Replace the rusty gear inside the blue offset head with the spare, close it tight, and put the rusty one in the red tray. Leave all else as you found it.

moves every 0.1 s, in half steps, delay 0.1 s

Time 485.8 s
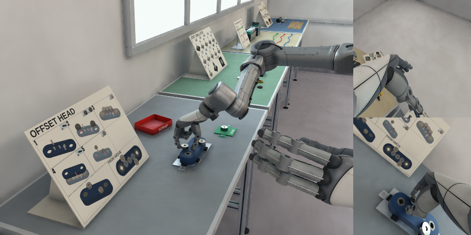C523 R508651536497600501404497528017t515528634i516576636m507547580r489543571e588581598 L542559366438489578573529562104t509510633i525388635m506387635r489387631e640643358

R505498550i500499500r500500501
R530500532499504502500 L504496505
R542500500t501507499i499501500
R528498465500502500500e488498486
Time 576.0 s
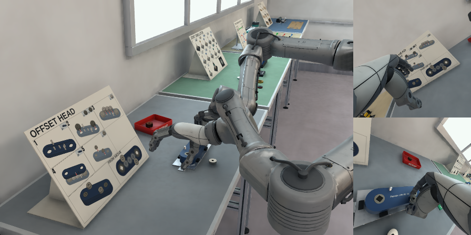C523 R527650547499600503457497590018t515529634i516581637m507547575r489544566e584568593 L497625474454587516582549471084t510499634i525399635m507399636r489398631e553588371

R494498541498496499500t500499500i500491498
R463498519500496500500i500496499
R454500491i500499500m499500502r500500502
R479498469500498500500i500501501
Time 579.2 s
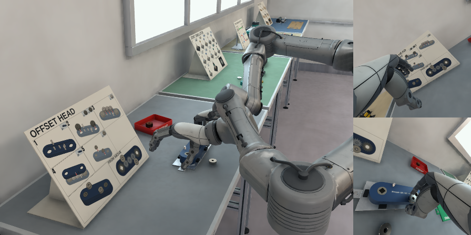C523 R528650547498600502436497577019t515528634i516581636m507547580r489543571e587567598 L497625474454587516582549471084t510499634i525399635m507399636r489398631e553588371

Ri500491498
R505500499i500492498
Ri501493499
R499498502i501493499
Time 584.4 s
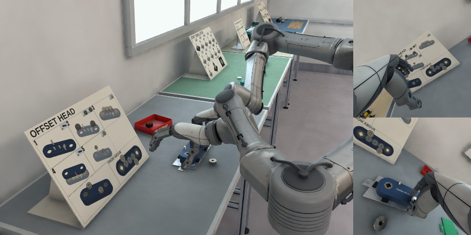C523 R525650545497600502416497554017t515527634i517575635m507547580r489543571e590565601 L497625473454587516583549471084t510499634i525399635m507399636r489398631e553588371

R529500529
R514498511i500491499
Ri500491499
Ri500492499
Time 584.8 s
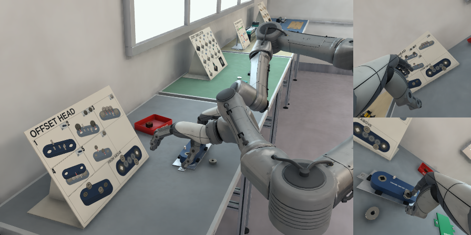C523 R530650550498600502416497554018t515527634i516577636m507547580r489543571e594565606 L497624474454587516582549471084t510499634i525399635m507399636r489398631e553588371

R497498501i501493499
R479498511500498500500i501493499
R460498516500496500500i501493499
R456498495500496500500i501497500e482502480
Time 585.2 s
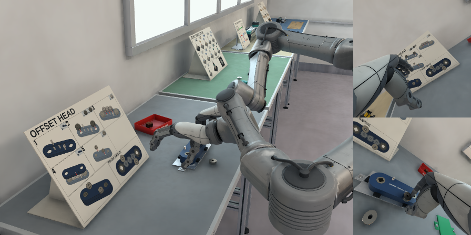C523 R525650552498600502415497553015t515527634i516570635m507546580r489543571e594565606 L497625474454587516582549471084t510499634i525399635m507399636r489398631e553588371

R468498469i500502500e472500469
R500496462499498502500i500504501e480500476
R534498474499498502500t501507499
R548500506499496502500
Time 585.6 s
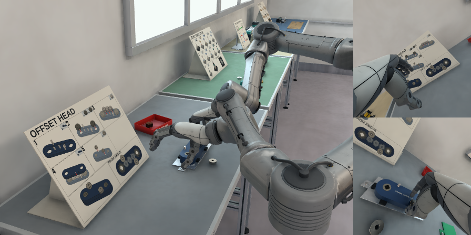C523 R523650546498600502414498552017t515526634i517572635m507547580r489543571e590565602 L497625473454587516582549471084t510499634i525399635m507399636r489398631e553588371

R538498534t500501500i499501500
R505500543501498498500
R473500528t500499500i499492498e502496504
R458498496500498500500i500496499e480498476
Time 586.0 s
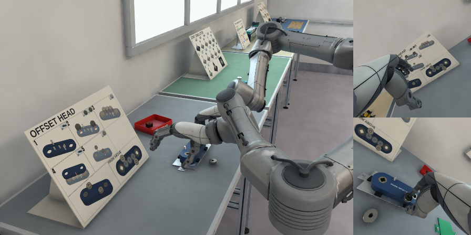C523 R525650552498600502413498549016t515528634i516575636m507547580r489543571e595564607 L497624474454587516582549471084t510499634i525399635m507399636r489398631e553588371

R467498466i500499500
R502498462499496502500t501504500
R534498474t501507499
R546498509500498500500
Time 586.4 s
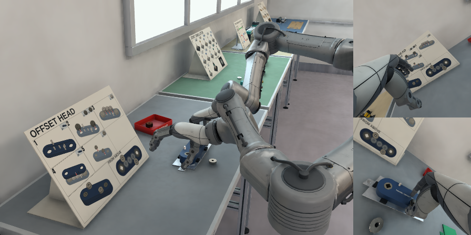C523 R525651545498600501412497547017t515527634i516574636m507547580r489543571e592565603 L497625473454587516582549472084t510499634i525399635m507399636r489398631e553588371

R537498536500498500500t500501500e528494531
R505500543500498500500t500499500e519494519
R471500525i500492499e500500500
R459500494500498500500e480506479
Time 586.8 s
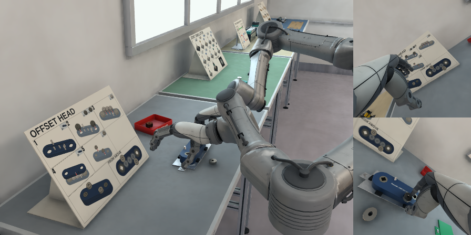C523 R526651552497600502411497546017t515527634i516575636m507547580r489543571e596564608 L497625474454587516582549471084t510499634i525399635m507399636r489398631e553588371

R470498465500496500500i500499499e470502468
R502498462
R535498477500498500500t501508500i500501500
R548500510500498500500t501504500
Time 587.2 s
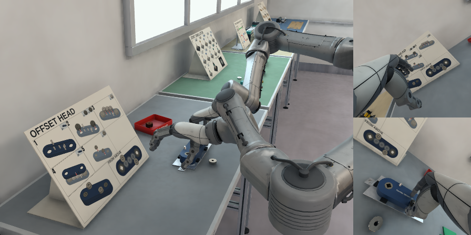C523 R525651545498600502410498544017t515527634i517574635m507547580r489543571e592564604 L497625473454587516583549471084t510499634i525399635m507399636r489398631e553588371

R535498538500498500500t500501500
R503500542500498500500
R469500524500496500500t500499500i500492499e500498500
R459498491e479498478
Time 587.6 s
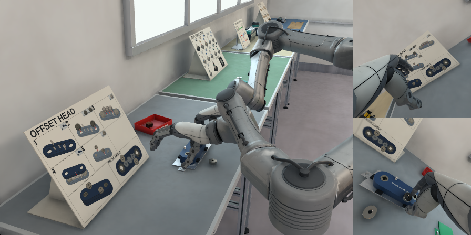C523 R526651552498600502409497542017t515528634i517576636m507547580r489543571e597564609 L497624474454587516582549471084t510499634i525399635m507399636r489398631e553588371

R471498463500498500500i500499500e468502464
R505496461499498502500
R537498478499498502500t501507499
R547498512500496500500
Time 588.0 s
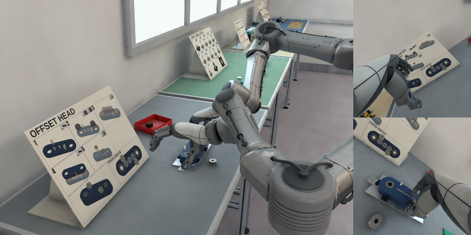C523 R524651546498600501408498540018t515526634i517574635m507547580r489543571e593564604 L497625473454587516582549471084t510499634i525399635m507399636r489398631e553588371

R533498539t500501500
R498502541500498500500t500499500
R469500524i499491498e498498499
R460498490500498500500i499496499e477496477
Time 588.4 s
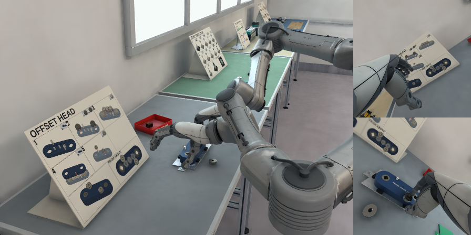C523 R526651552497600501408497538017t515528634i517575636m507547580r489543571e597564609 L497624474454587516582549471084t510499634i525399635m507399636r489398631e553588371

R472498462i500499500e469502470
R508498460500498500500t501504500e483504482
R539498479500496500500t501507499e502502501
R546498514e521502522
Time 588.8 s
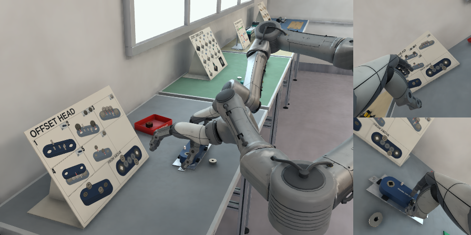C523 R524651546498600502407498536018t514526634i517574635m507547580r489543571e593564605 L497625473454587516583549471084t510499634i525399635m507399636r489398631e553588371

R530498539499498502500t500501500e531498533
R498500541500498500500i499495499
R468500522i499492499
R461498488500498500500
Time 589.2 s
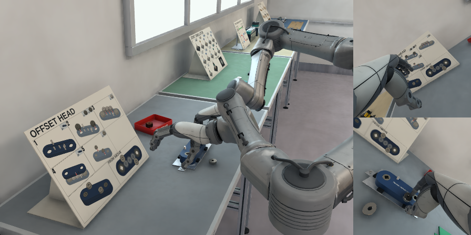C523 R525651552498600501406497534017t515528634i516575635m507547580r489543571e597564609 L497624474454587516582549471084t510499634i525399635m507399636r489398631e553588371

R474498461500496500500i500499500
R508496460e483500482
R534498479499498502500t501507499e500498500
R527498505
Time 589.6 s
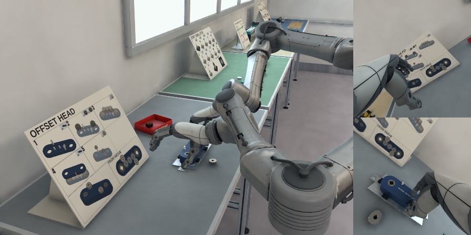C523 R524651546498600501405498532017t515526634i516574636m507547580r489543571e594564606 L497625474454587516582549471084t510499634i525399635m507399636r489398631e553588371

R503498523t500501500
R494500522t500499500
R498500511
hold
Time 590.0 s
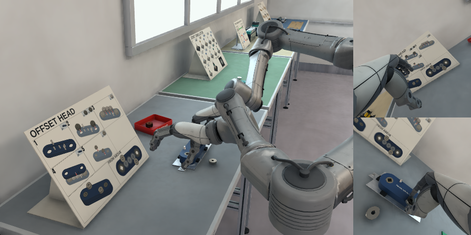C523 R525651549498600501405497532016t515528634i517574636m507547580r489543571e596564608 L497625474454587516582549471084t510499634i525399635m507399636r489398631e553588371

hold
Rt500502500i499498500
Rt501505500i500495500
Ri500495500
Rt501504500i501494500
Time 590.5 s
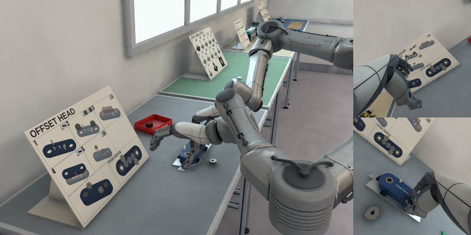C523 R525651549498600501405497532012t515531634i516571636m507547580r489543571e596564608 L497625474454587516582549471084t510499634i525399635m507399636r489398631e553588371

Rt500499500i500498500
Rt501506499i501492498m500500499r500500499
Rt501512497i502486496m500500497r500500497
Rt501517495i502482494m500500496
R504498500500504500500t501516495r500500497
R503498499500522500500t502517495i503482494m500500497r500500497
R503498499500544500500t501517495m500500497r500500497
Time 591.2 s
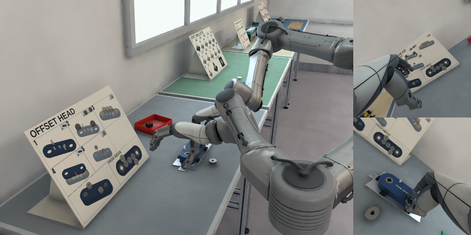C523 R525651549498600501406497535009t516533634i516569636m507547576r489543568e595564607 L497625474454587516582549471084t510499634i525399635m507399636r489398631e553588371

R502498501500562500500t501517495m500500497r500500497e462508458
R503498499500570500500t501517495m500500497r500501497
R503498499503566499500t502517495m500500497r500501497
R503498499503556499500t502517495m500500497r500501497
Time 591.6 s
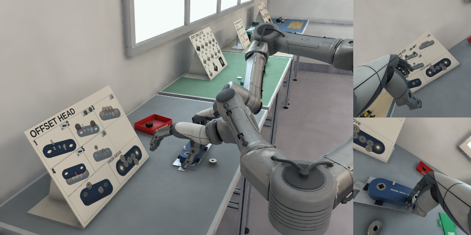C523 R525651549498600501431498573009t516532634i518569636m507547572r489544564e587567598 L497625474454587516582549471084t510499634i525399635m507399636r489398631e553588371

R503498499503534499500t501517495m500500497e478508470
Rt501517495m500501497r500501498
Rt502517495
R503498502500502500500t502517495m500501499r500502499
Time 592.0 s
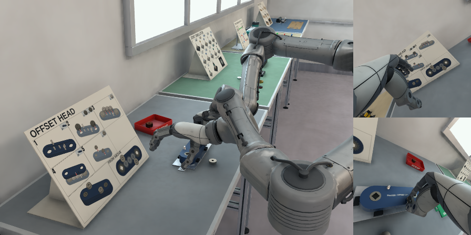C523 R525651549499600503447497585009t516532634i518569636m507547569r489545561e585568595 L497625474454587516582549471084t510499634i525399635m507399636r489398631e553588371

Rt502513496i501487496
R503498502500504500500t500504499i500496499r500500501
Rt500499500i500501500r500499501
hold
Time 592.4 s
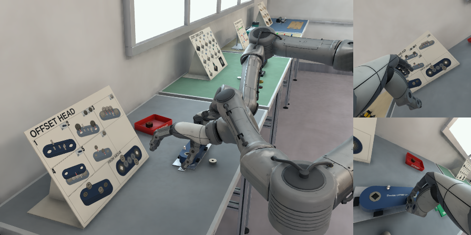C523 R525651549499600503448497585011t515531634i518569636m507548568r489546561e585568595 L497625474454587516582549471084t510499634i525399635m507399636r489398631e553588371

Ri500501500
R502498501t500499500
R503494499t499497500i500503500
R504476498500498500500t499493500i500507500m500499504r500499503
R507460492500492500500i499507500m500500506r500499506
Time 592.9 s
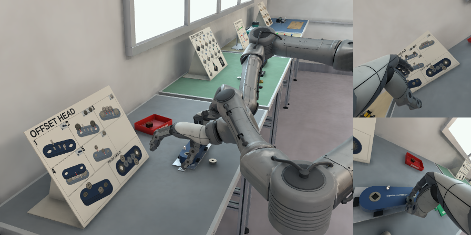C523 R525650549499600503448497586015t515529634i518572636m507548568r489545561e585567594 L497625474454587516582549471084t510499634i525399635m507399636r489398631e553588371

R517470473499476502500i499504500m500500506r500499506e503476502
R524490456500458500500t500499500m500500507r500499506
R528502447500450500500m500500506r500499504
R529506445500448500500i499500500m500499505
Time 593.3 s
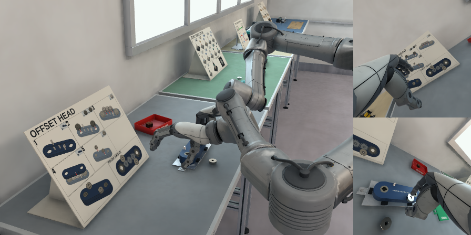C523 R529645540498600503427497568023t514524634i517578636m507547578r489543570e586563596 L497625474454587516582549471084t510499634i525399635m507399636r489398631e553588371

R528510447498448499500m500500502r500500502e505506508
R525516455498450499500m500500501e505506508
R518524471497456501500e510516515
R510528487497464501500e511520516
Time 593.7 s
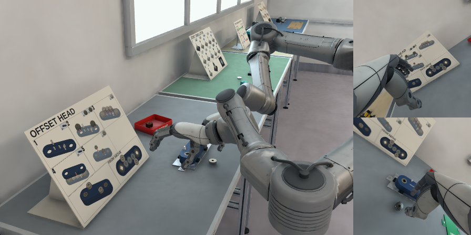C523 R533649530498600502407497537022t514524634i516578636m507547580r489543571e587565597 L497624473454587516582549471084t510499634i525399635m507399636r489398631e553588371

R504522498498480499500
hold
R502500501499498502500
hold
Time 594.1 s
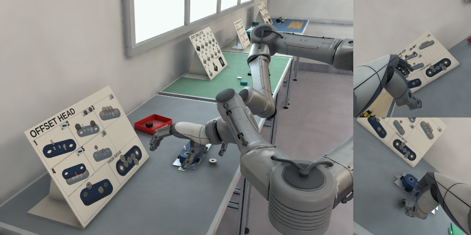C523 R533652529498600502404498529022t514524634i516578636m507547580r489543572e588566598 L497625474454587516582549471084t510499634i525399635m507399636r489398631e553588371

hold
hold
R500516496498500499500t500502500i500497500
R501532491t500504499i500494499r500500499
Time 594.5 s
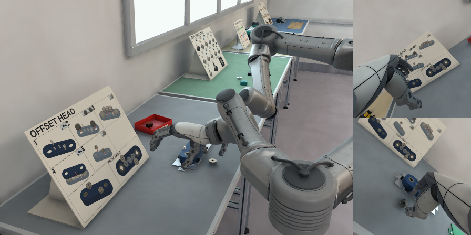C523 R533652529497600501404497528022t514524634i516578636m507547580r489543572e588566599 L497625474454587516582549471084t510499634i525399635m507399636r489398631e553588371

R502534492t500501500i500498500r501500500
R502526497t500501500r501500500
R503516499r500500501
Rr499500500
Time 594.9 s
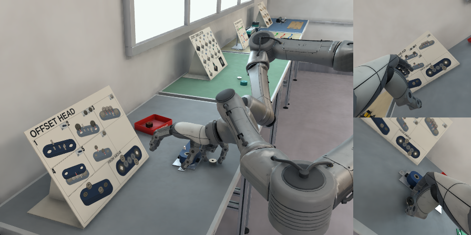C523 R533659528498600501404498528019t514526634i516576636m507547580r490543571e587572597 L497625474454587516582549471084t510499634i525399635m507399636r489398631e553588371

hold
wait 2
Rt501503500i500495499
Rt501505500i500493499
Ri500494500
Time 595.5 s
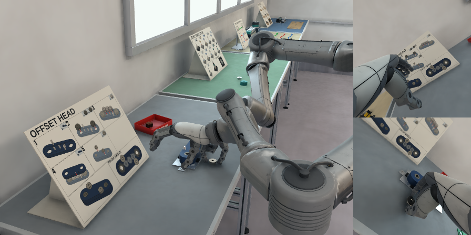C523 R533660528498600501404498528016t515527634i516574635m507547580r489543571e586573597 L497625474454587516582549471084t510499634i525399635m507399636r489398631e553588371

Rt501504500i500496500
Rt500501500i500499500
Rt500506498i501494498m500500499r500500498
Rt501512497i502489497m500500496r500500497
